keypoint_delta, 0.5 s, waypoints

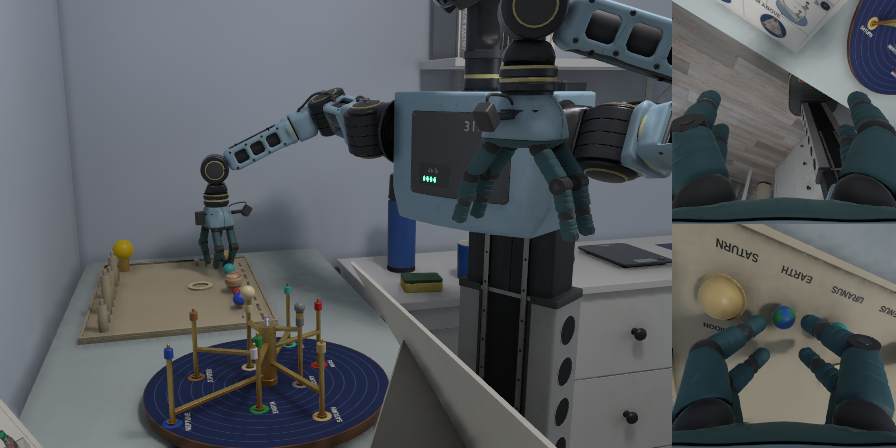R -285 407 1507, 0 100 0, 57 0 -82, 30, tips 19 -23 131, 19 23 131, -19 23 131, -19 -23 131. L 203 141 699, 0 100 0, -70 0 71, 112, tips 19 66 131, 19 -66 131, -19 -66 131, -19 66 131. Base. Camera 448, 0 21 98, 100 0 0

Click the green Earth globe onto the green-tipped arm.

R501510500501499496496499504t500502500i500498500m500498500r500502500 L500500500 B500500500
